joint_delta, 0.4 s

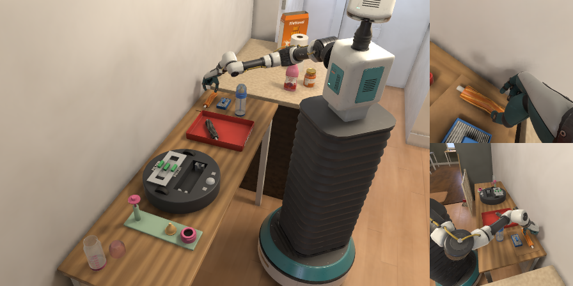R joints -5 61 87 36 -55 45, 416 -625 84, -1 0 -100, 78 -62 -1, 28, tips 15 17 124, 15 77 125, 6 44 74, -10 40 66, -21 39 60. Torso joints 424. Base. Camera 937 1092 1126, -24 -74 -62, -95 30 1

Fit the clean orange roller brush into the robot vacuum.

R616426410515424374501t500499500i500500500m500500500r500500499l500500500 B500500500
